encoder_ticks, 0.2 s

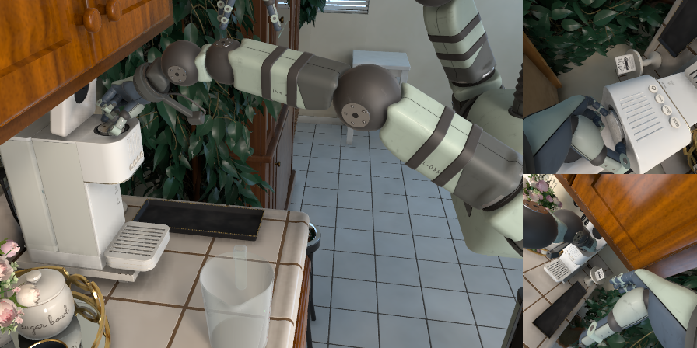R joints 155 -8 40 44 73 -57 -42, 536 -73 474, 0 0 -100, 100 0 0, 81, tips 13 -10 103, 18 89 104, 3 90 105, -11 90 102. L joints 124 -8 23 37 17 -27 -77, 768 74 319, 61 42 -67, -57 82 0, 34, tips 12 -8 92, 13 -71 93, 5 -37 62, -8 -34 56. Torso joints 792. Camera 367 820 678, 14 -86 -49, -99 -16 0
3814,1958,2503,2548,2876,1398,1567,81,13,-10,103,18,89,104,3,90,105,-11,90,102,3463,1954,2311,2473,2247,1744,1172,34,12,-8,92,13,-71,93,5,-37,62,-8,-34,56,792

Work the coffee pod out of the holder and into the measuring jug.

3813,1957,2500,2545,2874,1395,1567,81,13,-10,103,18,89,104,3,90,105,-11,90,102,3459,1956,2311,2478,2245,1752,1173,34,12,-7,93,12,-71,94,5,-37,62,-9,-34,55,792
